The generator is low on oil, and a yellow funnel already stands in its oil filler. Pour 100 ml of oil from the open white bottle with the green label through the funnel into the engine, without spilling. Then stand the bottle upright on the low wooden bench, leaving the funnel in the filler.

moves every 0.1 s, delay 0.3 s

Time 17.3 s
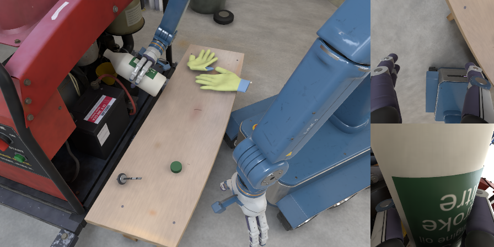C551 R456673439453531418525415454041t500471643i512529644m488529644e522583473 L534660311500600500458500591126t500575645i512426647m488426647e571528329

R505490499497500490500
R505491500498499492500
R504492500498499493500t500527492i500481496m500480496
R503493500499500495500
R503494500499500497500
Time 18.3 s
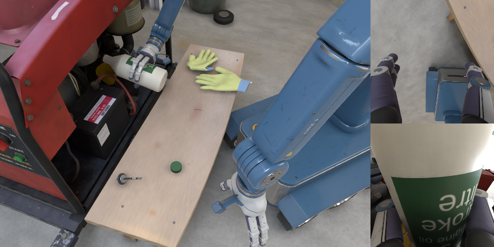C551 R458671438461533414504407463041t500470643i512528644m488528644e521580474 L534660311500600500458500591126t500575645i512426647m488426647e571528329

R503494500500500497500
R503494501500500497500
R503494501500500498500
hold
R503495500501500499500
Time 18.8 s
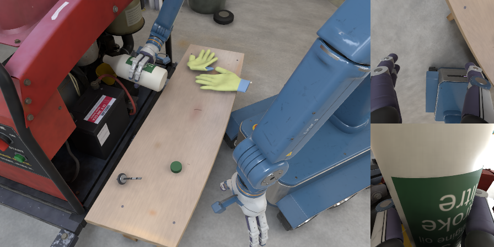C551 R458670438462534414501407463041t500470643i512528644m488528644e521580474 L534660311500600500458500591126t500575645i512426647m488426647e571528329

hold
hold
hold
R502496501500500499500
R502495501500500498500
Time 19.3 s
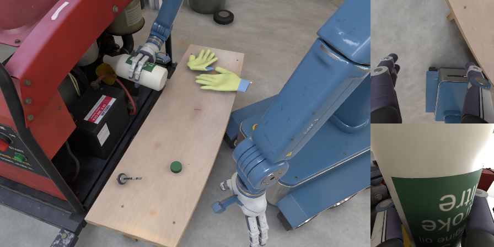C551 R458670438462534414500407463041t500470643i512528644m488528644e520578474 L534660311500600500458500591126t500575645i512426647m488426647e571528329

R503494500500500498500
R503494500500500498500
hold
hold
R502496501
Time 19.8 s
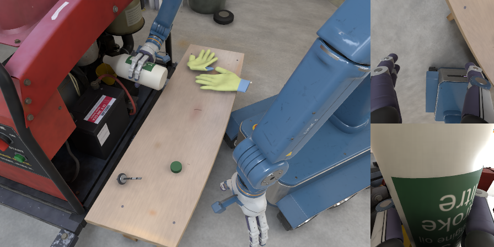C551 R458669437463534414498407464041t500470643i512528644m488528644e520578474 L534660311500600500458500591126t500575645i512426647m488426647e571528329

hold
hold
hold
hold
hold
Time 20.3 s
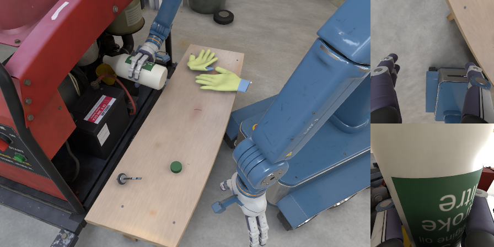C551 R458669438463534413497407465041t500470643i512528644m488528644e520578475 L534660311500600500458500591126t500575645i512426647m488426647e571528329

R503495500
hold
hold
hold
hold
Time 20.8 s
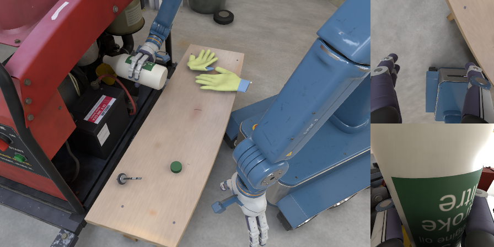C551 R458669437463534413497407465041t500470643i512528644m488528644e520578475 L534660311500600500458500591126t500575645i512426647m488426647e571528329

hold
R502496501501500499500
hold
hold
hold
